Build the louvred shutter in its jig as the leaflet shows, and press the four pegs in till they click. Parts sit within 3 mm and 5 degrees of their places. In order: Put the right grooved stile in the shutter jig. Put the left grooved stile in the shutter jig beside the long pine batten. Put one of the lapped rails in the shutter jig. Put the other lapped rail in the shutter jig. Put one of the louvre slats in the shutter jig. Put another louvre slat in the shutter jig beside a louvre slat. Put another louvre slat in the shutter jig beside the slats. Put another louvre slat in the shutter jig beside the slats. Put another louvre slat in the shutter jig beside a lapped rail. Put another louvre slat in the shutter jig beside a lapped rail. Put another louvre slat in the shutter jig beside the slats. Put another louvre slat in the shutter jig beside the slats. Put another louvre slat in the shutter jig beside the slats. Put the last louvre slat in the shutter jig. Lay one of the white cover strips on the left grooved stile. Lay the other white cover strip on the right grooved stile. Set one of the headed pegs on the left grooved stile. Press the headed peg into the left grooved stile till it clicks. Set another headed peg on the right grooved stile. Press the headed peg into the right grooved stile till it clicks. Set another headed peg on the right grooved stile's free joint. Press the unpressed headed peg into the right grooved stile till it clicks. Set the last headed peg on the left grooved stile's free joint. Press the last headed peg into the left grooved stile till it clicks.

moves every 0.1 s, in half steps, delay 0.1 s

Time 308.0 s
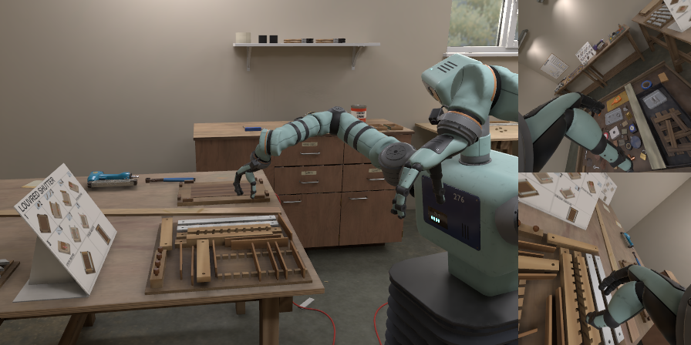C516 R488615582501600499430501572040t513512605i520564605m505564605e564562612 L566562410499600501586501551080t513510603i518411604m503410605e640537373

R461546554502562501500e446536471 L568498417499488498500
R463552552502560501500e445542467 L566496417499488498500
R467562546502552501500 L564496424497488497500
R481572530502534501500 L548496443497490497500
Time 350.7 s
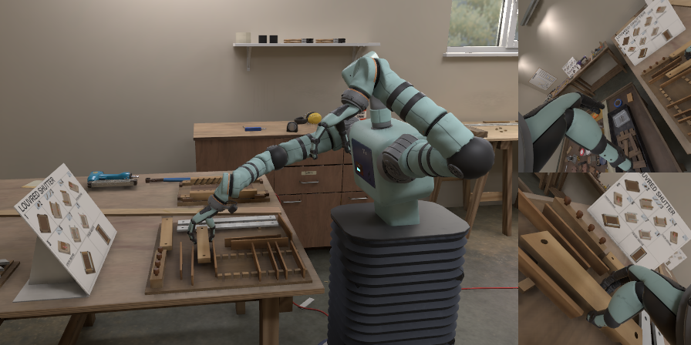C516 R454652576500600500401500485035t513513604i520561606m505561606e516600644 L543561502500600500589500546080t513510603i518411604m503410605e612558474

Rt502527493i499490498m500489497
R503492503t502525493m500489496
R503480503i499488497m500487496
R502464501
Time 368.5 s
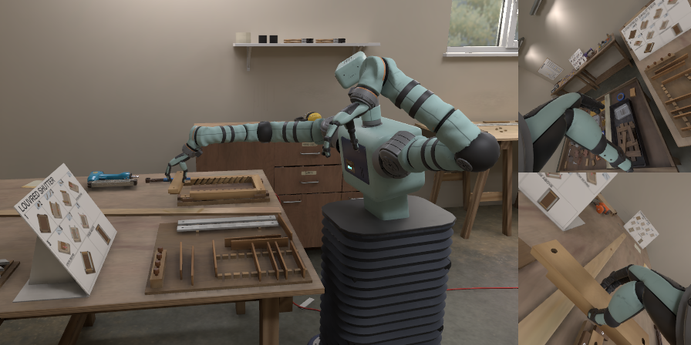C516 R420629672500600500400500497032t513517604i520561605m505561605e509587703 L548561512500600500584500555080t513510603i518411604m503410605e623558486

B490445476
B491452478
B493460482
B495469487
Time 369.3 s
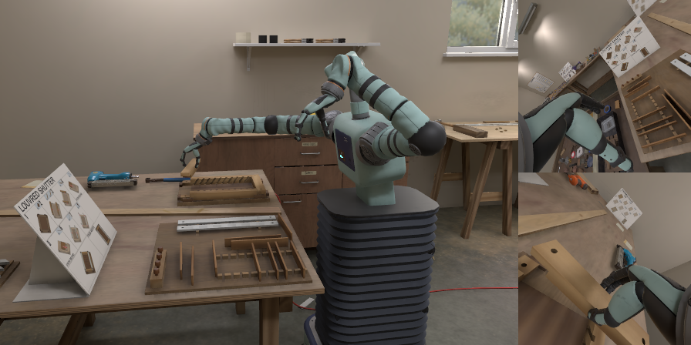C516 R425629721500600500400500507032t513517604i520561605m505561605e517587748 L538561550500600500589500546080t513510603i518411604m503410605e608558521

hold
hold
hold
hold
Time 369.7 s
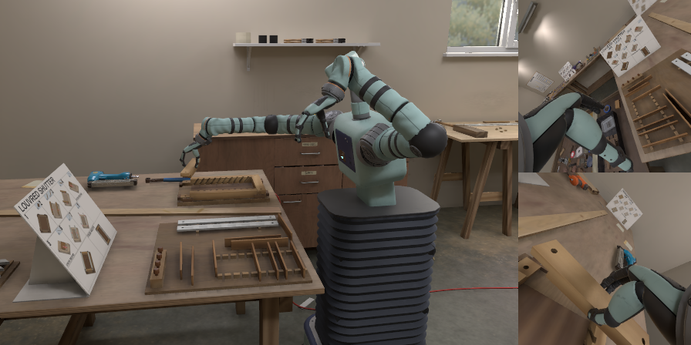C516 R425629720500600500400500507032t513517604i520561605m505561605e517587748 L538561549500600500589500546080t513510603i518411604m503410605e608558520

hold
hold
R496496487500492500500
R489498474500484500500
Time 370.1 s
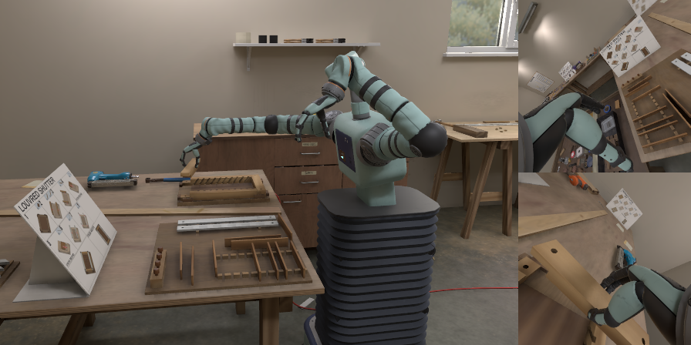C516 R425629720500600500400500506032t513517604i520561605m505561605e517587748 L538561549500600500589500546080t513510603i518411604m503410605e608558520

R482508464498476501500
R478520458498472501500
R484538471498482501500
R495550489
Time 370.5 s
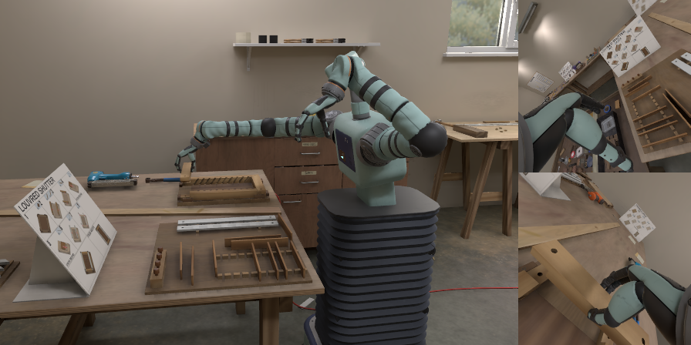C516 R421632713500600499401500490032t513517604i520561605m505561605e513590741 L538561549500600500589500546080t513510603i518411604m503410605e608558520

R500544500
R502530501
R502514501
hold
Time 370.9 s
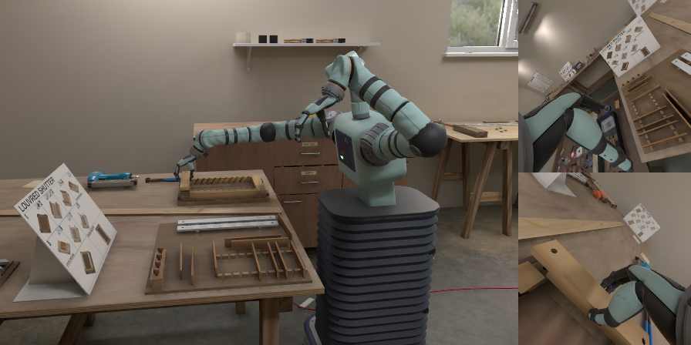C516 R419642711500600499401500487032t513517604i520561605m505561605e513595738 L538561549500600500589500546080t513510603i518411604m503410605e608558520

hold
hold
R505498503496498507500
R505502503493498512500
R505504503494498510500
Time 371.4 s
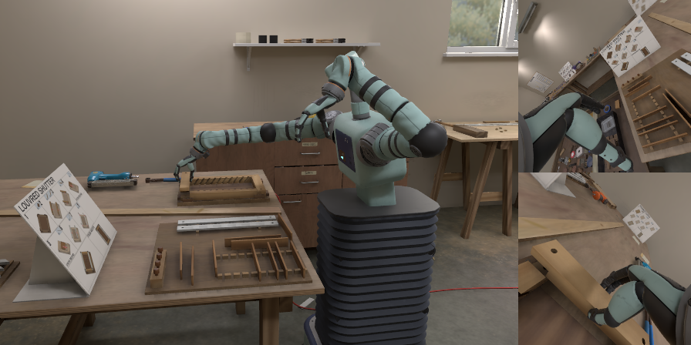C516 R419643711498600498401498487032t513517604i520561605m505561605e513596739 L538561548500600500589500546080t513510603i518411604m503410605e608558520

R503504503495498505500
R502504501497500505500
R504504501498500507500
R503502503
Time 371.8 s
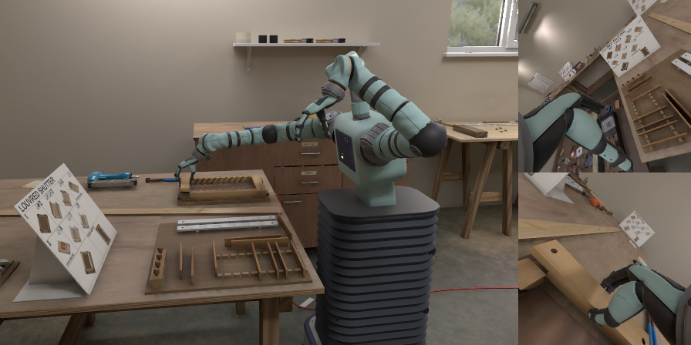C516 R419645712492600494401492486032t513517604i520561605m505561605e515598742 L538561549500600500589500546080t513510603i518411604m503410605e608558520

R502498508501500502500
R504498505505500503500
R502500501507500502500
R504500499
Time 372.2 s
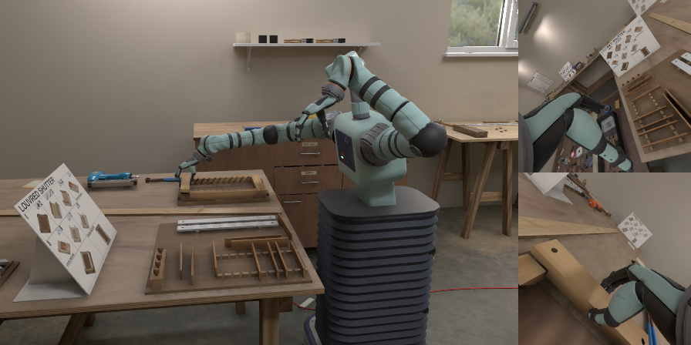C516 R419646712490599495402489486032t513517604i520561605m505561605e516599743 L538561549500600500589500546080t513510603i518411604m503410605e608558520

R506498500502500499500
R506496500501500496500
R506496500500500492500
R504500499501500489500
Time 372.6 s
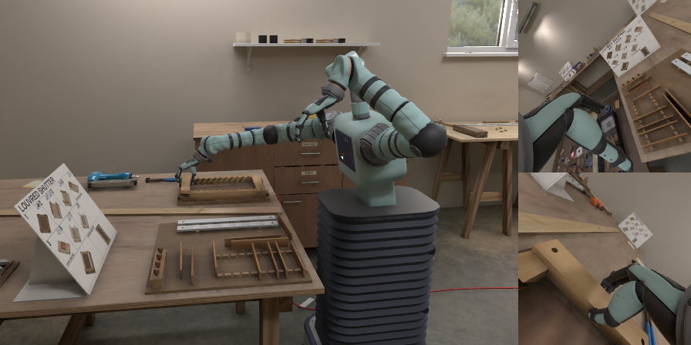C516 R420646712491600498401491486032t514517604i520561605m505561605e516598743 L538561549500600500589500546080t513510603i518411604m503410605e608558520

R501504498503500489500
R499506498502500491500
R500506500500500494500
R502508501
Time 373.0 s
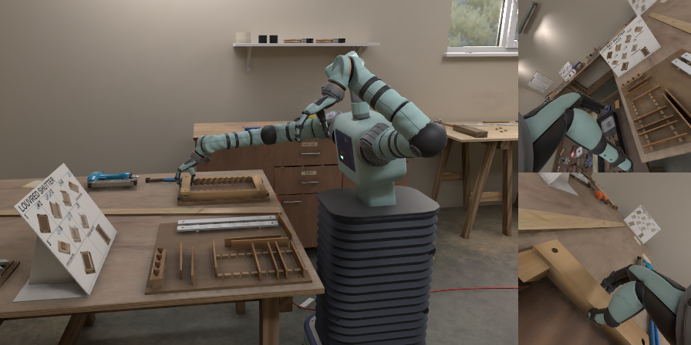C516 R420648712499600499401499486032t514517604i520561605m505561605e514598739 L538561549500600500589500546080t513510603i518411604m503410605e608558520

R502506501
R502502499
hold
hold
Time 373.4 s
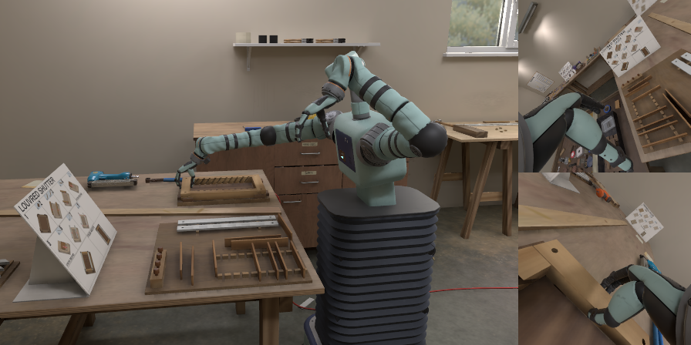C516 R419650712500600499401500486032t513517604i520561605m505561605e513599737 L538561549500600500589500546080t513510603i518411604m503410605e608558520

hold
Rt501510498i500495499m499495499
Rt500501500i500501500m500500501
Rt500499500m500501500
Rt500499500i500502500m500502500
Rt500499500i500502500m500502499
R502498501t500498500i500503500m500503500
Rt500496500i500504500m500504500
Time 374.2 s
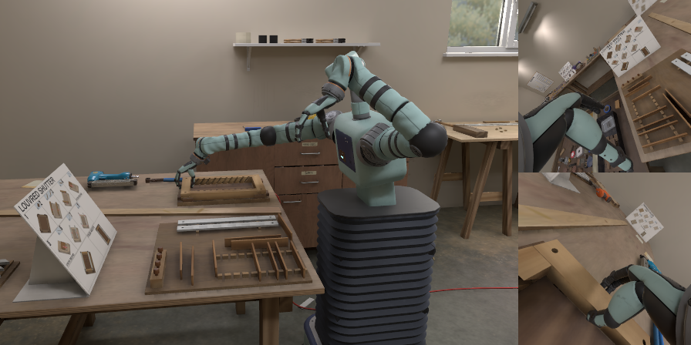C516 R419650712500600499401500486037t513514604i520563605m505563605e513599737 L538561549500600500589500546080t513510603i518411604m503410605e608558520

Rt500497500
Rt500499500
hold
R504488501
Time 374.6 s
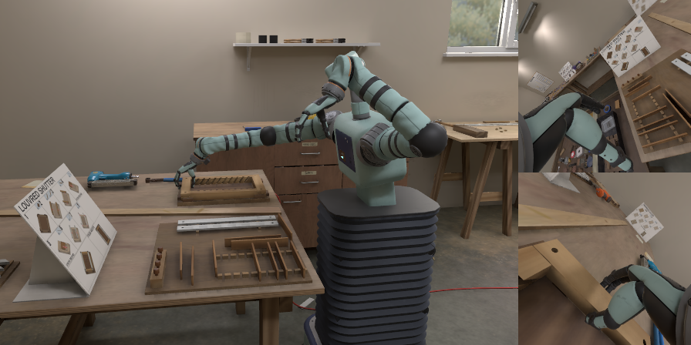C516 R419650712500600499401500486043t513511604i520567605m505567605e513599737 L538561549500600500589500546080t513510603i518411604m503410605e608558520

R504474501
R502466501
R502464501
R502470499
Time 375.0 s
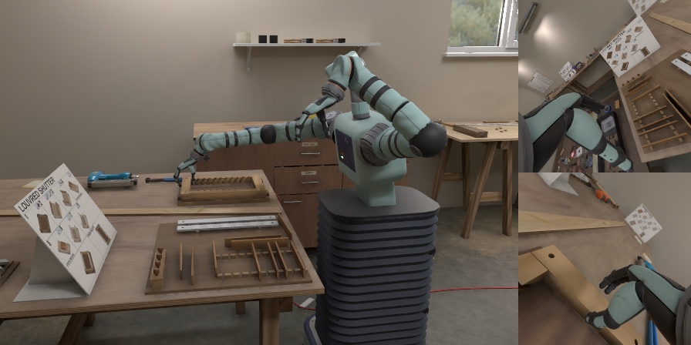C516 R419645712500600499401500486043t513511604i520567605m505567605e513597738 L538561549500600500589500546080t513510603i518411604m503410605e608558520

R502482499
hold
hold
hold
R504480499t500506500i500494500m500494500
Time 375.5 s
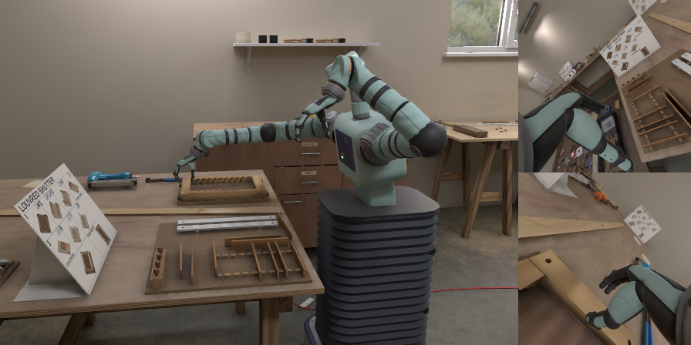C516 R419642712500600499401500486043t513511604i520567605m505567605e513595738 L538561549500600500589500546080t513510603i518411604m503410605e608558520

R509460495t500512500i500489500m500489500
R529440477t500512500i500488500m500488500e507470525
R552430454i500495500m500495500
R574452432t500504499i499497499m500498499
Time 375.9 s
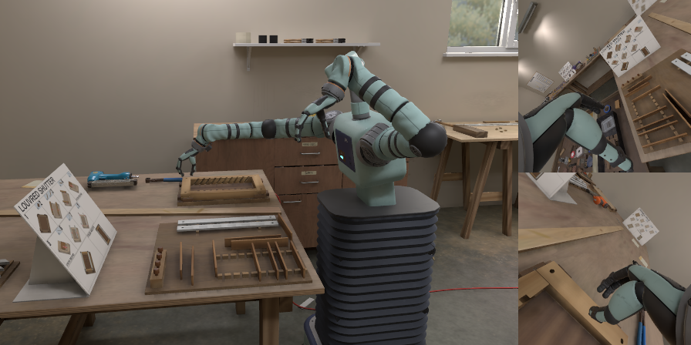C516 R423633708500600499401499486022t513522604i520556605m505556605e514592742 L538561549500600500589500546080t513510603i518411604m503410605e608558520

R590480413500498500500t499500500i500497500m500498500
R597494407t499502500i500496500m500496500
R598498404t500501500i500499500m500499500
R598498404499498496500t501507498i500497499m500497499
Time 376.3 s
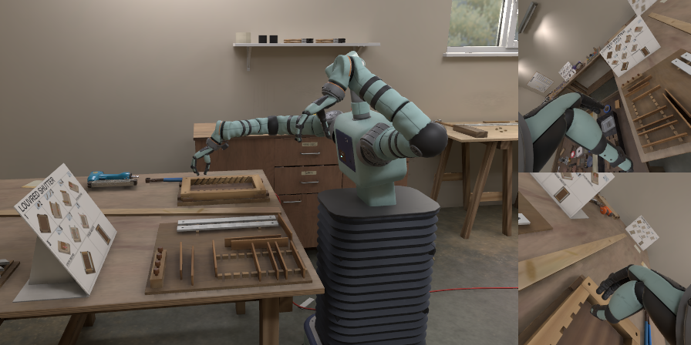C516 R440629692498600499401498485017t513524604i520553605m505554605e517588748 L538561549500600500589500546080t513510603i518411604m503410605e608558520

R599498402t500501500i500499500m500499500
R597498402499498498500t500502500i500499500m500498500
R597496402t501508498i499496499m500496499
R600498404499498498500t500499500i500501500m500500501
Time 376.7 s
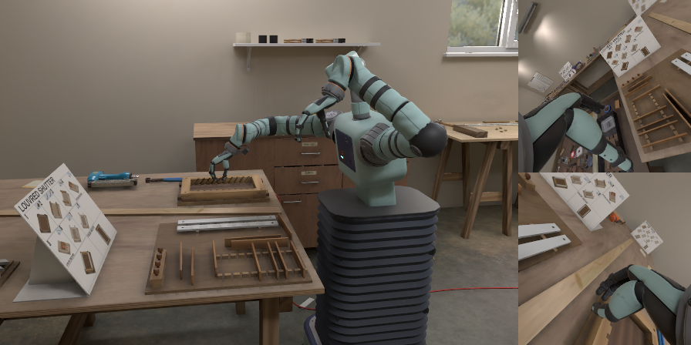C516 R464629668499600499401499484011t513528604i520552605m505552605e515588744 L538561549500600500589500546080t513510603i518411604m503410605e608558520

R598498404501496498500t499497501i500501501m500501501
R598498404
R598496404
R596496405500498500500
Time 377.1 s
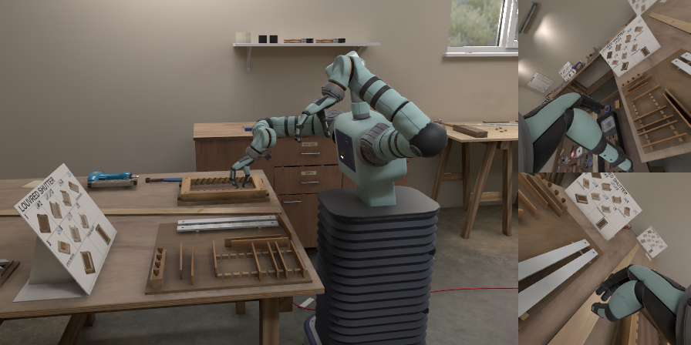C516 R485629646500600500402500482012t513527604i520552606m505552606e508587729 L538561548500600500589500546080t513510603i518411604m503410605e608558520

R597498407
R597498407499498498500
R597498407499498498500
R594504412
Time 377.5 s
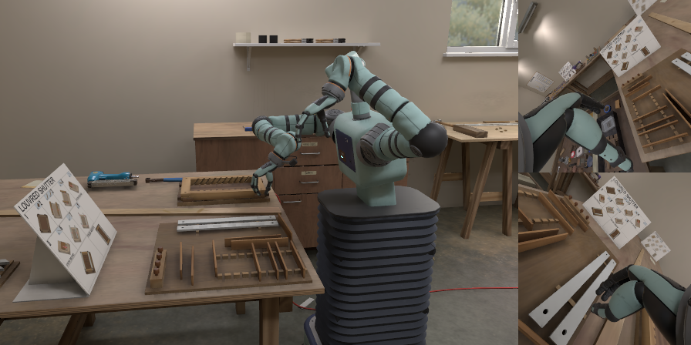C516 R506629625500600500402500481013t512526604i520552606m505552606e505582704 L538561548500600500589500546080t513510603i518411604m503410605e608558520

R586518420500498500500
R561544444
R535562469498498499500e516556462
R514558490
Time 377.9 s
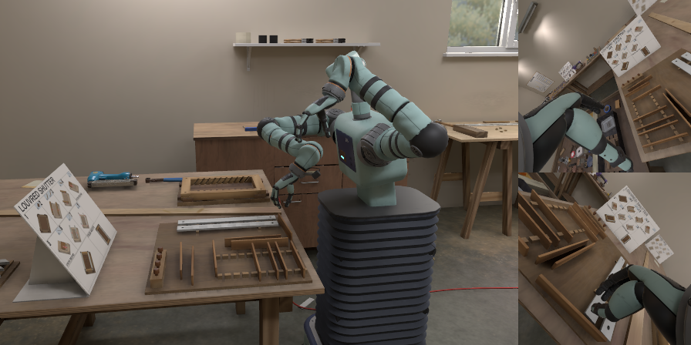C516 R522637609499600501402500480013t512526604i520552606m505552606e510580680 L538562548500600500589500546080t513510603i518411604m503410605e607558520

R504542501
R501520504
R502504501
hold
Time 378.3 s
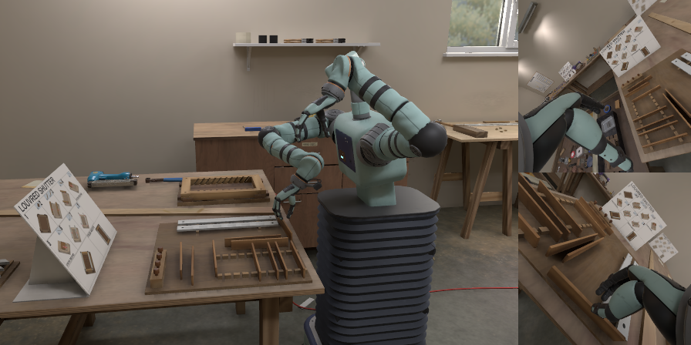C516 R523645609500600500402500480013t512526604i520552606m505552606e511589679 L538561549500600500589500546080t513510603i518411604m503410605e607558520

hold
hold
hold
R499496504
R500496506
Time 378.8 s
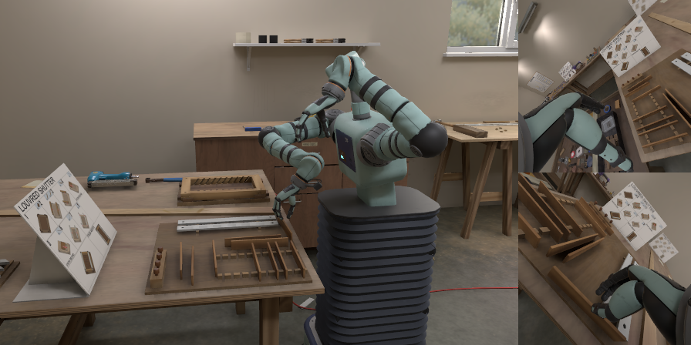C516 R523645608500600500402500480013t512526604i520552606m505552606e511589679 L538561548500600500589500546080t513510603i518411604m503410605e607558520

hold
hold
hold
R503510503
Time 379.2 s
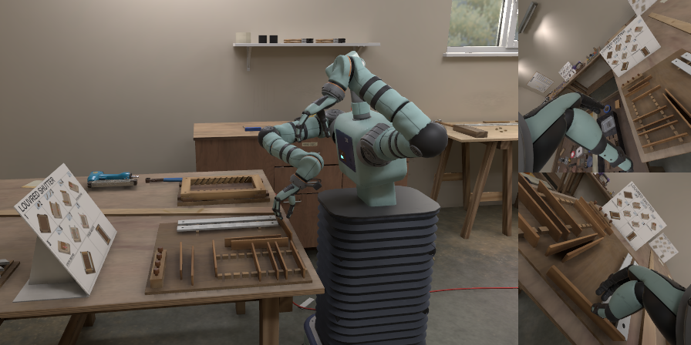C516 R523645609500600500402500480013t512526604i520552606m505552606e511589679 L538561548500600500589500546080t513510603i518411604m503410605e607558520

R503524503
R503528503
R503524503
R503514503
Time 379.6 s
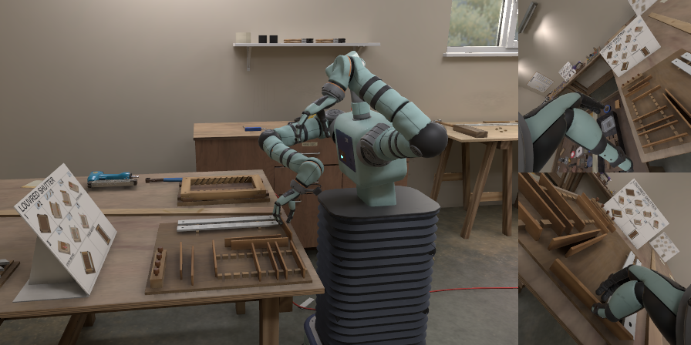C516 R523650609500600500402500480013t512526604i520552606m505552606e512592679 L538561548500600500589500546080t513510603i518411604m503410605e607558520

hold
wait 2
Rt500505500i500494500m500494500
hold
Rt500505500i500493499m500494499
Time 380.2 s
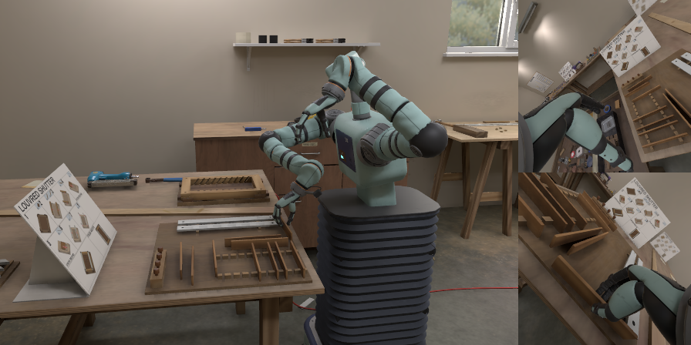C516 R523651609500600500402500480011t512527604i520551606m505550606e512594679 L538561548500600500589500546080t513510603i518411604m503410605e607558520

Rt500505500i500494499m500494499
Rt501503499i500498499m500498499
Rt501508497i499497498m500497498
Rt501513495i498495498m500496497
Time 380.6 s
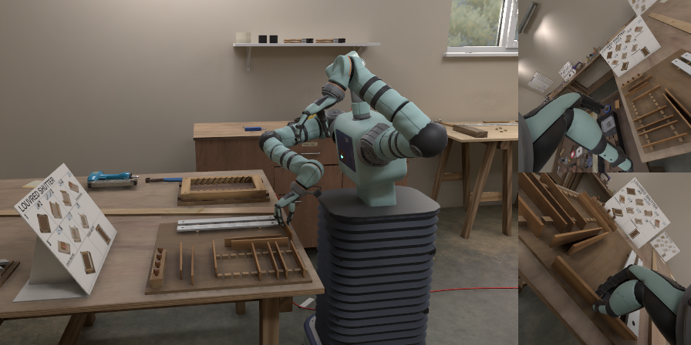C516 R523651609500600500402500480003t512530605i520545606m505545606e512594679 L538561548500600500589500546080t513510603i518411604m503410605e607558520

hold
R502490501i499493498m499494497
R502476501
R501462502
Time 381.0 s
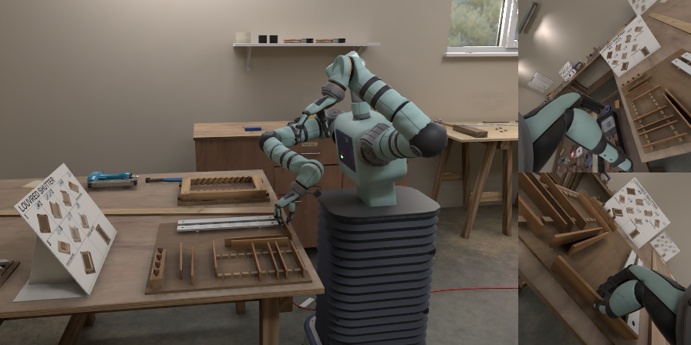C516 R523651609500600500402500480001t513532604i520546606m506546605e512593679 L538561548500600500589500546080t513510603i518411604m503410605e607558520

R502450501
R502438501
R501424502e496450499
R502428501e498454501
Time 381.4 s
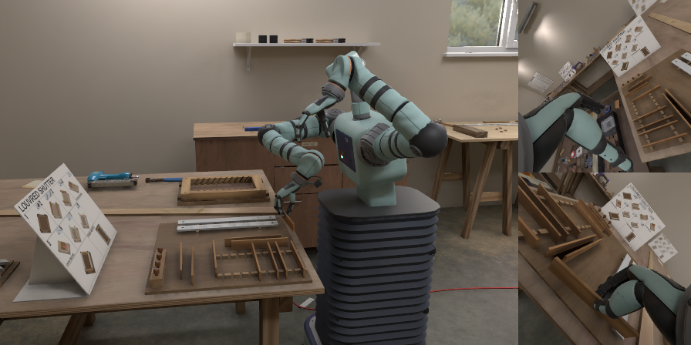C516 R523641609500600500402500480001t512531604i521545606m505546605e511585679 L538561548500600500589500546080t513510603i518411604m503410605e607558520

R502446501e500466500
R501466502
R501486504
hold
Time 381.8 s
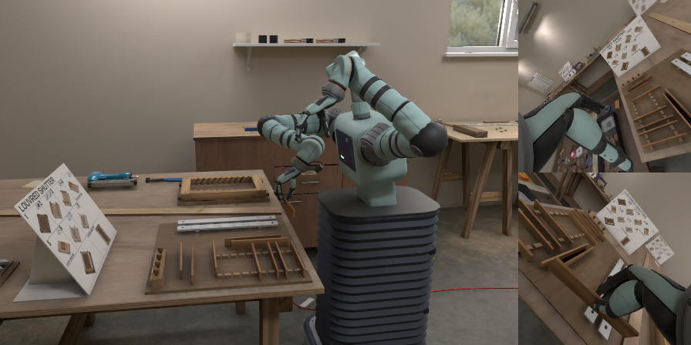C516 R523629609500600500402500480001t512531604i521545606m505546605e510577679 L538561548500600500589500546080t513510603i518411604m503410605e608558520

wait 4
R502498501
hold
R502496501
hold
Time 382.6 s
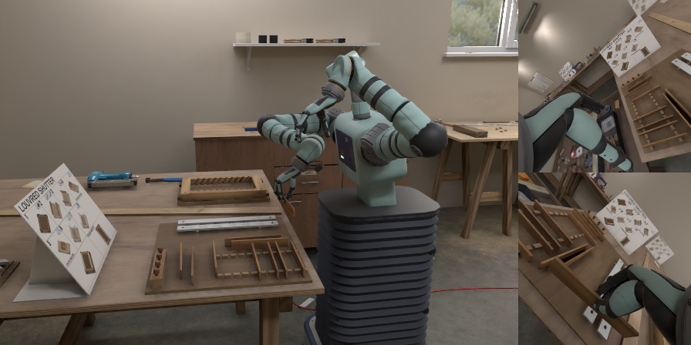C516 R523629609500600500402500480001t512531604i521545606m505546605e511577679 L538561548500600500589500546080t513510603i518411604m503410605e608558520

hold
R492498515499502502500
R475498530498502507500t502512496
R450496553496502509500
R432496575496502514500e475520590
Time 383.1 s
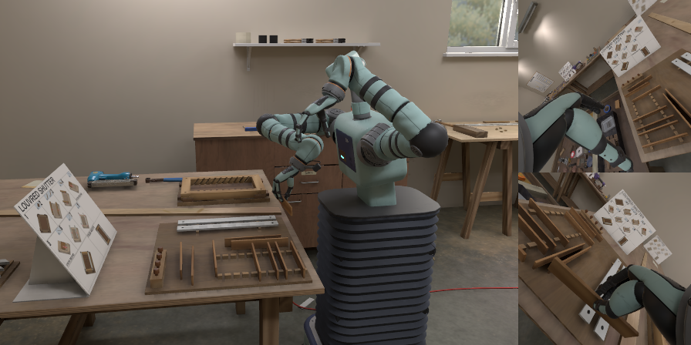C516 R521629611499600500402499481001t512531604i521545606m505546605e509577683 L538561548500600500589500546080t513510603i518411604m503410605e608558520

R419498589496504516500e479528605
R415500596495504518500
R418498602495504520500
R423498604495504520500
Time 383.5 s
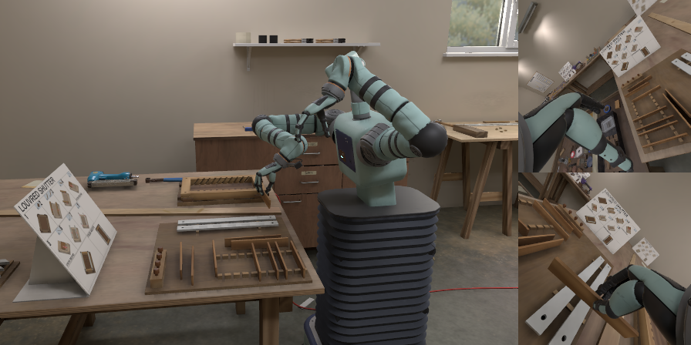C516 R502629630486599495402486483001t512531604i521545606m505546605e505582706 L538561548500600500589500546080t513510603i518411604m503410605e607558520

R428498607496504522500
R432498612496504522500
R439498617494504522500e547496624
R448500620494504522500
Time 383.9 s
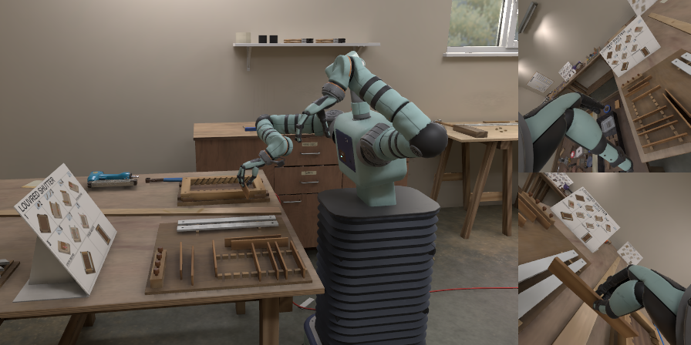C516 R485629654471595492406470486001t512531604i521545606m505546605e510585734 L538561548500600501589500546080t513510603i518411604m503410605e608558520

R458498624494504522500
R463498629494506524500e580484602
R474500630496504524500t503512496i498493497m500495498e585472589
R482500630496504524500
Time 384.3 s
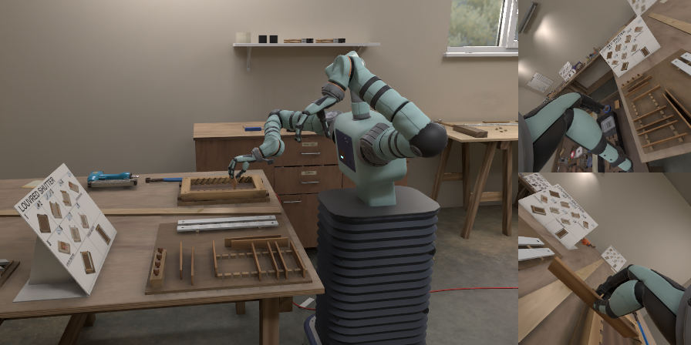C516 R474629681454588489412453491001t512531604i521545606m505546605e526582760 L538561549500600500589500546080t513510603i518411604m503410605e608558520

R492500629496504524500
R499502623496502522500
R502522597497502518500
R502540566497502513500
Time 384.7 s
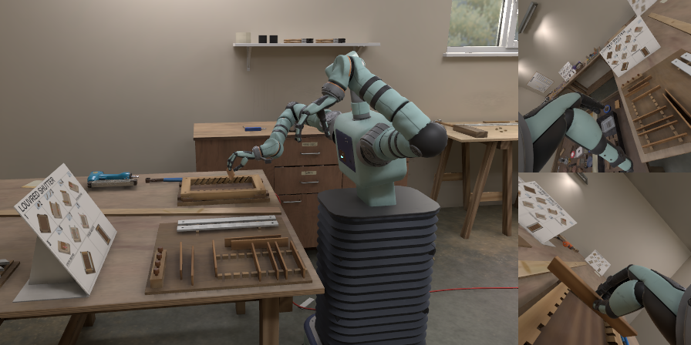C516 R471629709440579488421439495001t513531604i521545605m505546605e546575775 L538561549500600500589500546080t513510603i518411604m503410605e608558520

R499542534
R499534511
R502518501
hold
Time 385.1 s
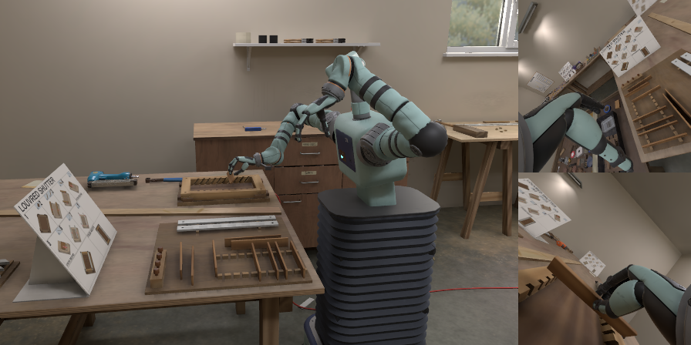C516 R471637719435575487425435496001t513531604i521545605m505546605e549579777 L538561549500600500589500546080t513510603i518411604m503410605e607558520

hold
R502496499
hold
hold
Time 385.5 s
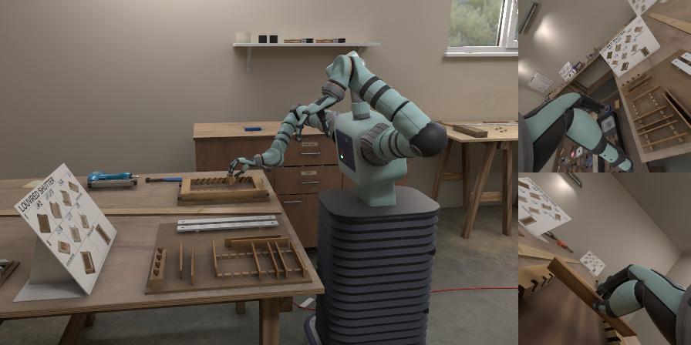C516 R471639719435575487425434496001t513531604i521545605m505546605e549579777 L538561549500600500589500546080t513510603i518411604m503410605e607558520

R499496498
hold
hold
hold
R498504501501504502500e485506492
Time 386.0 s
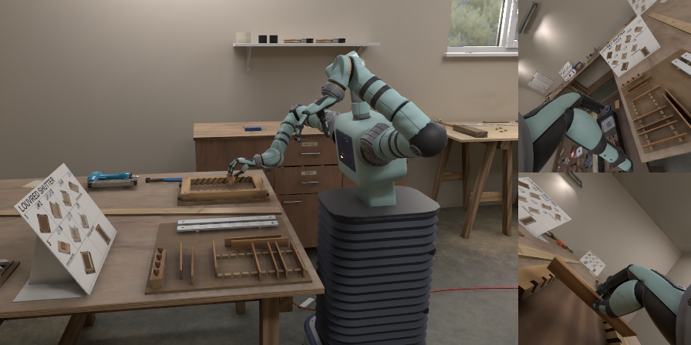C516 R471639718435575487425434496001t513531604i521545605m505546605e549579777 L538561549500600500589500546080t513510603i518411604m503410605e607558520

R494510500503508503500
R494512500502506501500
R498512501
R501506504
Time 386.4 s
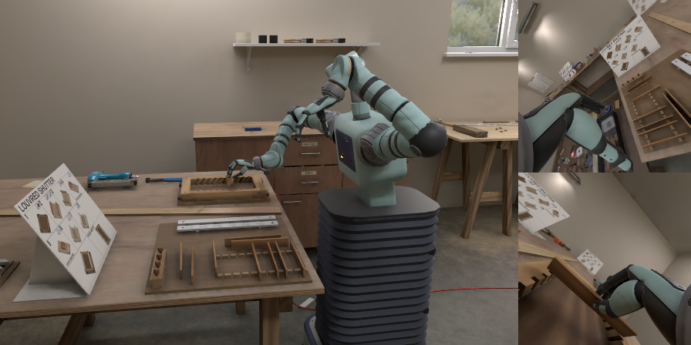C516 R469641719434575491425434498001t513531604i521545605m505546605e546581776 L538561549500600500589500546080t513510603i518411604m503410605e607558520

R502500506
R503500503502500501500
R502502501504502501500
R502504499506502500500
